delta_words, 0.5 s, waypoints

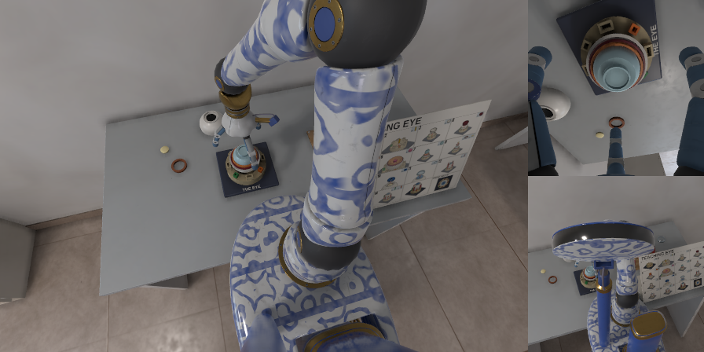R -63 608 402, 0 100 -1, -55 -1 -84, 142, tips 0 -82 146, 70 41 147, -71 40 147. Base. Head -15 64. Camera 762, 0 90 44, 100 0 0

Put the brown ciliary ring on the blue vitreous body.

R left 104 up 3 away 8 tipaway 0 close 33t500518500i482490500m519490500 B500500500 E500500
